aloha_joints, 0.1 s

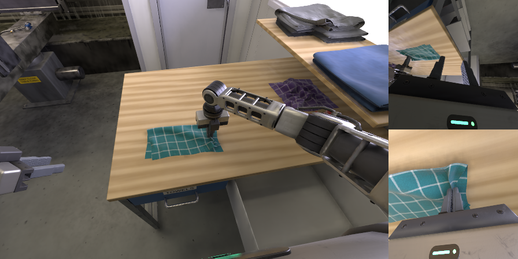R joints 52 22 -67 70 55 -84 41, 498 -135 816, 0 0 -100, 3 -100 0, 2. L joints 93 101 -115 131 74 -38 -1, 354 321 967, 48 -31 -82, 55 84 0, 40. Torso joints 482. Base. Head -9 52. Camera 114 -11 1348, 61 -9 -78, -15 -99 0
[1.617, 1.756, -2.014, 2.286, 1.296, -0.667, -0.010, 0.36, 0.908, 0.380, -1.174, 1.216, 0.961, -1.462, 0.718, 0.02, 0.482, 0.000, 0.000, 0.000, -0.152, 0.902]

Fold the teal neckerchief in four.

[1.617, 1.753, -2.014, 2.285, 1.297, -0.668, -0.009, 0.36, 0.905, 0.378, -1.176, 1.209, 0.959, -1.456, 0.716, 0.00, 0.481, 0.000, 0.000, 0.000, -0.153, 0.902]
